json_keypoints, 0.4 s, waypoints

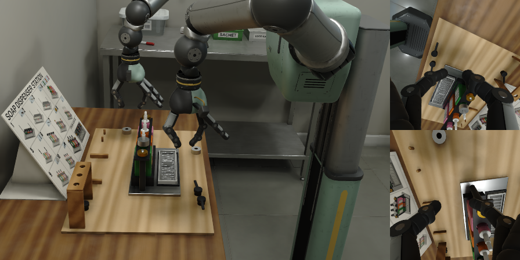R 564 -161 176, 0 0 -100, -100 5 0, 43, tips 0 -31 145, 23 102 129, 0 30 146, -23 101 131. L 395 252 251, 0 0 -100, 94 33 0, 21, tips 0 20 145, 23 -102 129, 0 -19 147, -23 -103 129. Base. Camera 453 1257 764, -7 -90 -43, -100 5 6
{"right": {"points": [564.2, -161.1, 295.9, 595.3, -162.4, 175.8, 532.4, -159.3, 176.0], "thumb": [0.0, -31.0, 144.5], "index": [23.0, 102.3, 129.3], "middle": [0.0, 29.6, 146.3], "ring": [-23.0, 101.0, 130.7]}, "left": {"points": [395.1, 251.9, 370.5, 415.0, 258.6, 250.6, 375.8, 245.0, 250.5], "thumb": [0.0, 20.3, 144.9], "index": [23.0, -102.4, 129.4], "middle": [0.0, -18.8, 146.8], "ring": [-23.0, -102.6, 129.1]}, "base": [0.0, 0.0, 0.000]}

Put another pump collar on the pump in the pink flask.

{"right": {"points": [585.8, -259.6, 210.8, 614.9, -246.1, 90.9, 557.6, -273.1, 90.7], "thumb": [0.0, -31.3, 144.5], "index": [23.0, 101.7, 129.6], "middle": [0.0, 29.2, 146.2], "ring": [-23.0, 102.9, 128.9]}, "left": {"points": [395.9, 250.6, 370.5, 415.8, 257.4, 250.6, 376.5, 243.8, 250.5], "thumb": [0.0, 20.4, 144.9], "index": [23.0, -102.7, 129.2], "middle": [0.0, -18.9, 146.8], "ring": [-23.0, -102.5, 129.2]}, "base": [0.1, -0.1, 0.000]}
